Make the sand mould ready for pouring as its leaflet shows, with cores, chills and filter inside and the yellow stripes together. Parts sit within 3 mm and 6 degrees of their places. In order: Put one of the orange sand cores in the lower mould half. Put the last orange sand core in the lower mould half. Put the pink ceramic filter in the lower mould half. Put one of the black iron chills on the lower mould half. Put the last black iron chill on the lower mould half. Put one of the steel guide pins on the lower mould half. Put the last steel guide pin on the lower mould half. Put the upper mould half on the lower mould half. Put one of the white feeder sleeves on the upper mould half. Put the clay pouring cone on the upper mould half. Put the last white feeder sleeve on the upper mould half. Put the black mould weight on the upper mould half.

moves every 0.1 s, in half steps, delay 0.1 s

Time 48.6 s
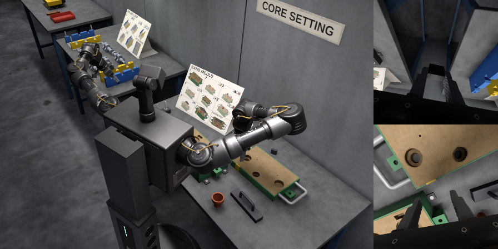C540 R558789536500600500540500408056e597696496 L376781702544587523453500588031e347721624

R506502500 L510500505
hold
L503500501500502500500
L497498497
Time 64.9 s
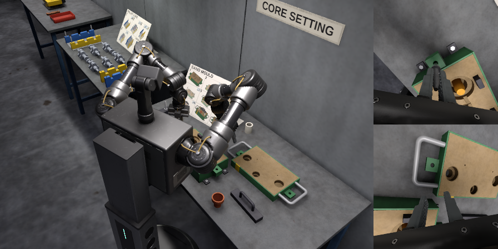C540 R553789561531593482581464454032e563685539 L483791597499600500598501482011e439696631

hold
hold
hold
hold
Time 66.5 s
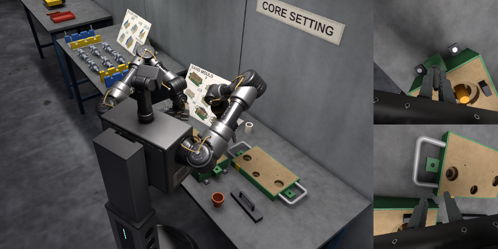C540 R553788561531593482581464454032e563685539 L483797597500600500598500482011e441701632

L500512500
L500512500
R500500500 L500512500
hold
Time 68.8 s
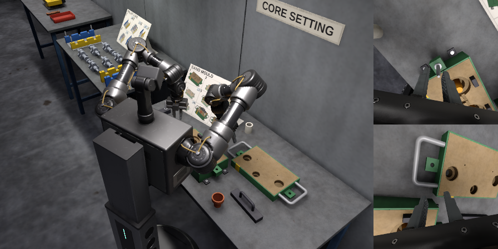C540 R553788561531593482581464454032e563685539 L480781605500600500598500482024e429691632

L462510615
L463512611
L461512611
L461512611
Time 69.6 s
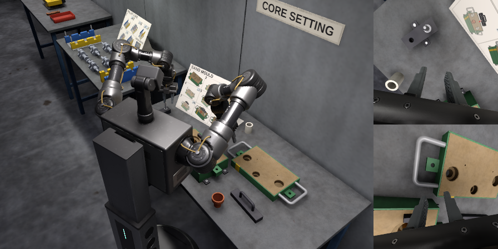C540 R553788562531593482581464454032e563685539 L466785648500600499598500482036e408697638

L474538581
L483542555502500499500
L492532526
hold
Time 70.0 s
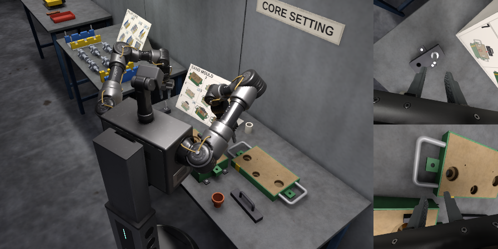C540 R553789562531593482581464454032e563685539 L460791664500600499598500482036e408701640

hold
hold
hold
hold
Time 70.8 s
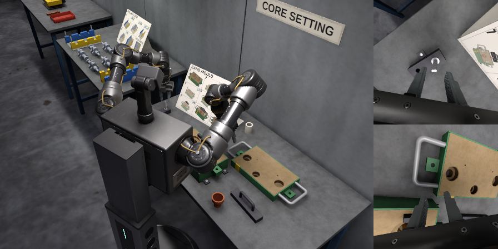C540 R553788561531593482581464454032e563685539 L460796666500600500598500482036e408704640

L501562502
L500544500502500499464
L498522501
hold
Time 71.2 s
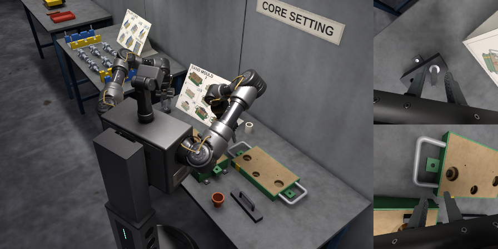C540 R553789562531593482581464454032e563685539 L460808666500600500598500482036e410711642

L498500501
hold
hold
L500496500
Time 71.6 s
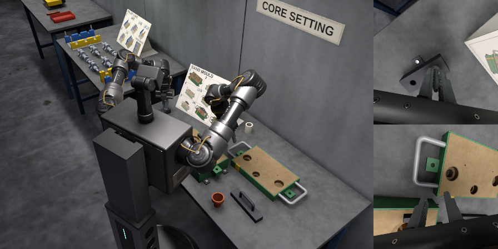C540 R553788562531593482581464454032e563685539 L460809666500600500598500482011e410712642

L500482500
L500464500
L500454500
L501452497500504500500
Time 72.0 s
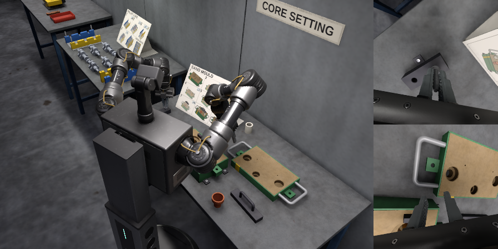C540 R553788562531593482581464454032e563685539 L460805666500600500598500482011e409710642

L500454489500514500500
L502456480500526500500e495462491
L501462466501536502500
L500468453499540503500
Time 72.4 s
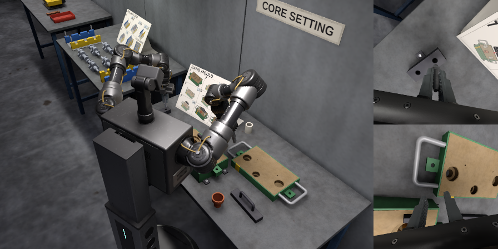C540 R553789562531593482581464454032e563685539 L460796664500600501596500471011e408705641

L503476442498542501500
L503482435498540501500
L503486431500542500500
L502488427500542500500
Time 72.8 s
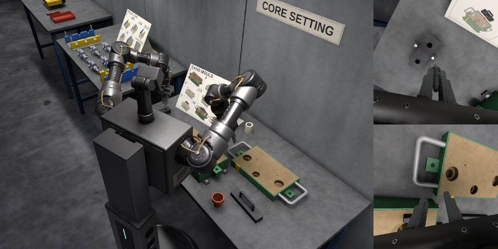C540 R553788562531593482581464454032e563685539 L460792653500600500584500447011e406699639

L502492427500542500500
L503492425498542501500
L503492425498540501500
L504492427498538501500e511482494
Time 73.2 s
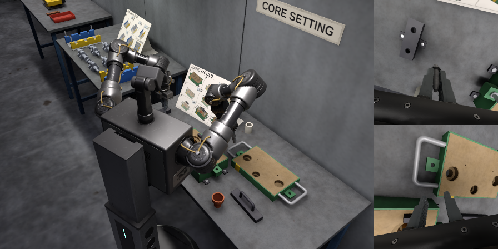C540 R553788562531593482581464454032e563685539 L461790639500600501566501425011e405696638

L501494438500534500500e511482494
L502496451500526500500
L501498472500516500500
L500500489498506501500
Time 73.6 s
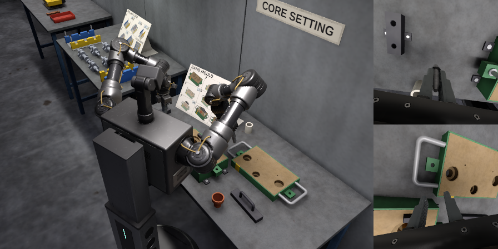C540 R553788561531593482581464454032e563685539 L461789628500600501550501413011e407693637

hold
L500500500
hold
B501500497
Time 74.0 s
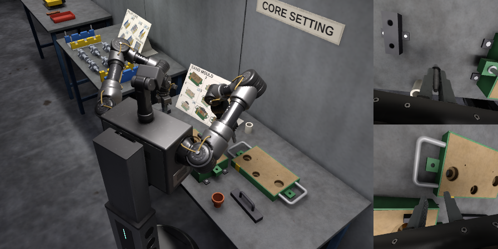C540 R553789562531593482581464454032e563685539 L461789628500600500549500413011e407693637

B502500486
B505500471
R504500499 L504498499 B507500455
L507498497 B509500442
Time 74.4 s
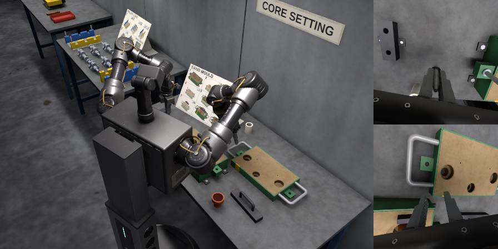C540 R556788557531593481579464450032e565685535 L468789628500600500544500410011e413694639

R505502496 B511499431
L504498498 B512499425
B513499422
L502500499 B512499423
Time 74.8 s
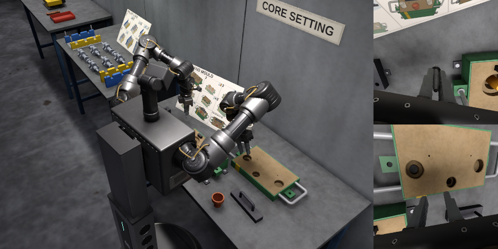C540 R570789537526593475568464436032e573685516 L497789624500600500526500403011e443693646

B512499428
B510499436
L497498500 B509499447
B507500459
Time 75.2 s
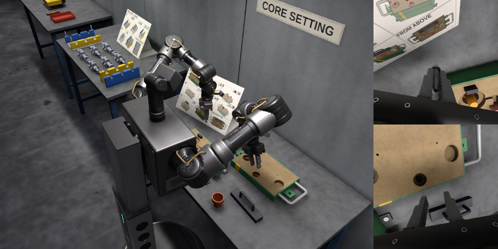C540 R578789516520593471554464424032e578685493 L525789615500600500506500400011e477693647

B504500475
R497498503 L497498503
R496498504 L495498503
R497498503
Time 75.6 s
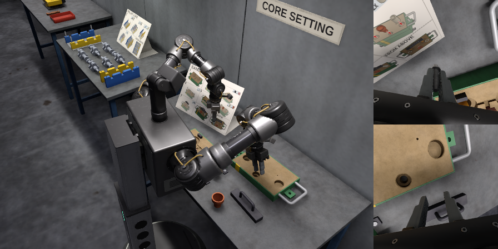C540 R580789509518593469549464420032e578685484 L533789611500600500500500400011e490693646

hold
hold
hold
hold
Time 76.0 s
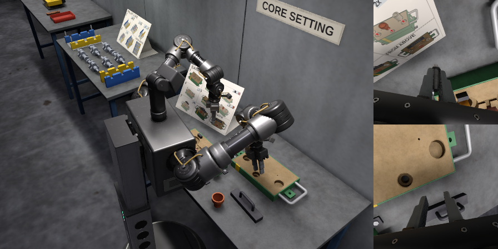C540 R580789509519593469549464421032e578685484 L532789611500600500500500400011e489693646

hold
R519504488 L498494472500504500500
R542510476499498499500 L499488441500508500500
R570516460 L500480406500514500500
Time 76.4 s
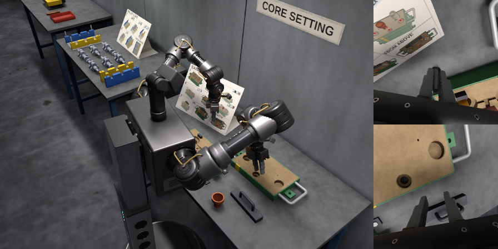C540 R582789508519593469549464421032e578685484 L532789609500600500499500400011e490693646

R585520450497496497500 L501476391500518500500
R593520446497496497500 L499474381500518500500e564468431
R593520446497494497500 L499476381500518500500e565466421
R593522449497496497500 L497478380499518501500e564470415
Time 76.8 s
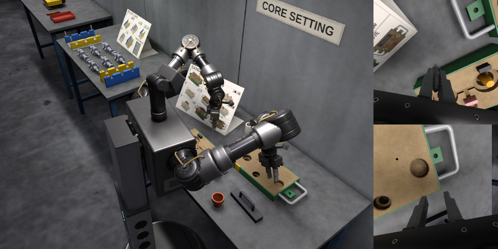C540 R598793499520592468551462423032e583689476 L532784588500600501488501401011e500689636

R592524448497496497500 L498484378499520501500e563478414
R589532451496496496500 L498488378499518501500e562484406
R581542454497494495500e524548470 L500496377500518500500e562488400
R559548467e521554479 L498502378499518499500e558496396
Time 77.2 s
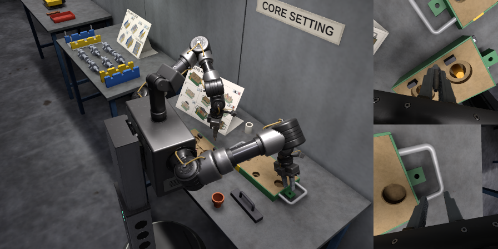C540 R615798490522591466552459425032e586694469 L532782565500600501476501403011e512684619

R534546480497496497500e516546488 L498506378499520499500e553502395
R515530492499498499500 L498510378497520500500e549506391
L497514383499518501500
L496524393500516500500
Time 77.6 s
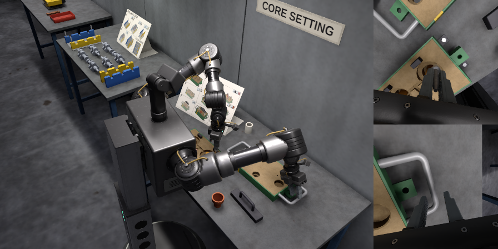C540 R622805486524591465553458427032e589702467 L532783542500600500464500407011e523684598

R497500500 L496534408500514500500
L499540441
L501536474499504499500
L501524496
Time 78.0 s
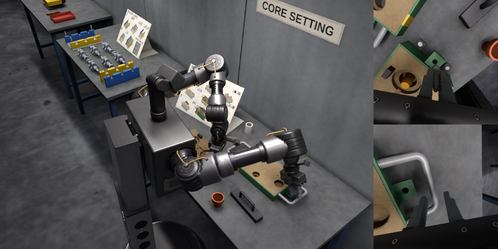C540 R621805486525591466553458426032e590702467 L531789527499600501457500410011e530688580

hold
hold
hold
hold
